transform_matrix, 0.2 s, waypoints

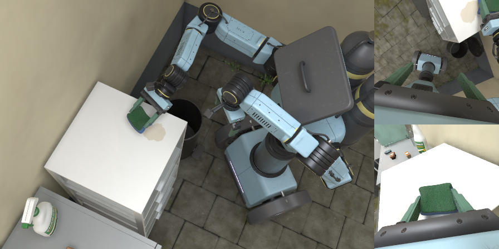R 602 -202 911, 78 32 -54, 38 -92 0, 70. L 355 -39 1094, 0 0 -100, 0 -100 0, 110. Camera 741 375 2312, -20 -33 -92, -94 35 8
right matrix: 0.497 0.381 0.780 0.602 0.204 -0.925 0.322 -0.202 0.844 0.000 -0.537 0.911; gripper: 0.070
left matrix: 1.000 0.001 0.000 0.355 0.001 -1.000 0.000 -0.039 0.000 0.000 -1.000 1.094; gripper: 0.110

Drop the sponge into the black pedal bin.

right matrix: 0.496 0.380 0.781 0.606 0.205 -0.925 0.320 -0.213 0.844 0.002 -0.536 0.930; gripper: 0.068
left matrix: 1.000 0.001 0.000 0.355 0.001 -1.000 0.000 -0.039 0.000 0.000 -1.000 1.095
